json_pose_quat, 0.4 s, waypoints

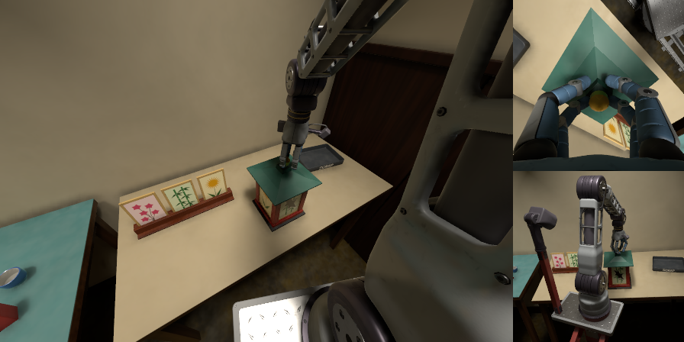R 698 -6 1038, 0 0 -100, -87 49 0, 20, tips 18 -18 147, 18 18 146, -18 21 147, -18 -20 147. Base. Head -9 43. Camera 286 176 1402, 72 -12 -69, -16 -99 0
{"arm": {"position": [0.698, -0.006, 1.038], "rotation": [0.001, 0.503, -0.864, -0.002], "gripper": 0.020, "thumb": [0.018, -0.018, 0.147], "index": [0.018, 0.018, 0.146], "middle": [-0.018, 0.021, 0.147], "ring": [-0.018, -0.020, 0.147]}, "base": [0.000, 0.000, 0.000], "head": [-0.164, 0.755]}

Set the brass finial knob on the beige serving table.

{"arm": {"position": [0.704, -0.008, 1.039], "rotation": [0.002, 0.648, -0.762, -0.001], "index": [0.018, 0.018, 0.147], "middle": [-0.018, 0.007, 0.142], "ring": [-0.018, -0.008, 0.143]}}
